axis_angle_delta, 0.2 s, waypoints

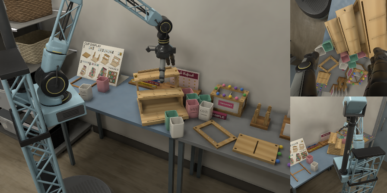R 666 -120 339, 5 1 -100, 73 68 4, 152, tips 0 -76 181, 30 109 169, 0 109 169, -30 109 169. Base. Camera -137 -1249 1020, 43 74 -52, 85 -52 -3

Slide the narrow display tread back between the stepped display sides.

position: -3.3 0.1 -1.9; rotation: 0.06 -0.19 0.98 9.1; thumb: 0.0 0.0 0.0; index: 0.0 0.0 0.0; middle: 0.0 0.0 0.0; ring: 0.0 0.0 0.0
base: 0.0 0.0 0.0
